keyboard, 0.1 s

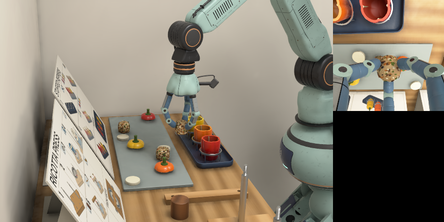R 54 481 1259, -1 100 -1, -33 -1 -94, 31, tips 0 -23 146, 21 12 146, -21 12 146. Camera 616, 1 33 94, 100 -2 0

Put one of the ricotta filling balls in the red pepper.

> d18 w9 x15
